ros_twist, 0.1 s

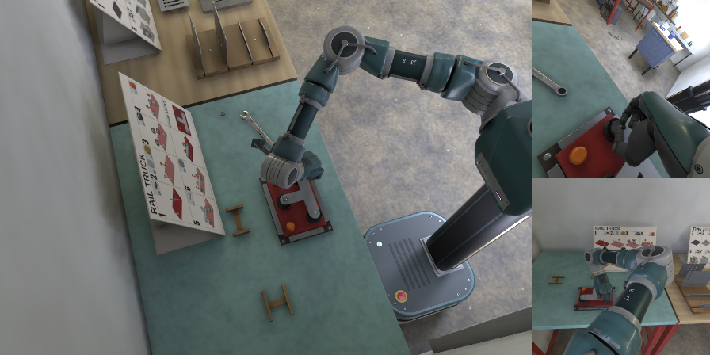R 475 -218 52, 1 0 -100, -91 -42 -1, 3, tips 17 32 106, 18 57 108, 6 43 74, -10 41 66, -22 39 60. Base. Camera 730 291 1245, -12 -40 -91, -96 29 0

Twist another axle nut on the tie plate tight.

twist: {linear: {x: 0.006, y: 0.004, z: 0.002}, angular: {x: 0.02, y: -0.01, z: -0.82}}
gripper: {position: 0.000}
thumb: {thumb_x: 0.004, thumb_y: 0.017, thumb_z: -0.011}
index: {index_x: 0.005, index_y: -0.014, index_z: -0.010}
middle: {middle_x: 0.000, middle_y: 0.000, middle_z: 0.000}
ring: {ring_x: 0.000, ring_y: 0.000, ring_z: 0.000}
little: {little_x: 0.000, little_y: 0.000, little_z: 0.000}
cmd_vel: {linear: {x: 0.000, y: 0.000}, angular: {z: 0.00}}
